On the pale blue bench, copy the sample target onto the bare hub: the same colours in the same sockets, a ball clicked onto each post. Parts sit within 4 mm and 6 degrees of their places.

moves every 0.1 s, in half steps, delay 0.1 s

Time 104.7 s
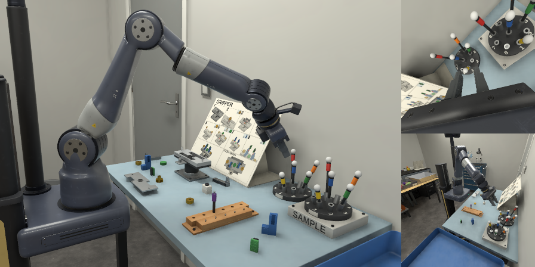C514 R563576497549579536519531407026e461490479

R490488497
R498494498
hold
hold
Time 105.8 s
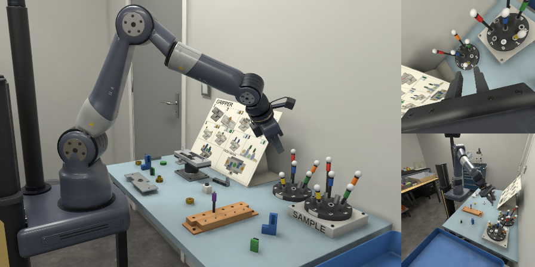C514 R560573496549579537519531407026e458488479

done
